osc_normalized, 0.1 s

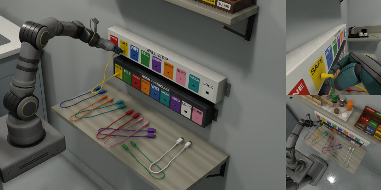R 574 25 281, 78 -4 -63, -6 -100 0, 1, tips 13 30 104, 15 49 106, 6 38 53. Base. Camera -531 -1205 1139, 60 58 -55, 71 -70 3

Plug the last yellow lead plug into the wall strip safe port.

[0.005, 0.000, -0.001, 0.000, 0.000, 0.000, 1.00, 0.000, 0.000, 0.000, 0.000, 0.000, 0.000, 0.000, 0.000, 0.000, 0.000, 0.000, 0.000]
